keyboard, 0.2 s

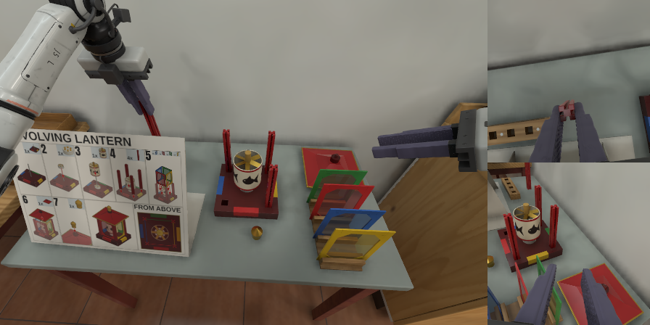R 302 310 341, -64 59 50, 61 0 79, 36. L -269 319 500, 2 97 26, 100 0 -6, 17. Base. Head 0 47. Camera 551, 0 73 69, 100 0 0

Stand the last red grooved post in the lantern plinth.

L> d47 r3 w8 x9
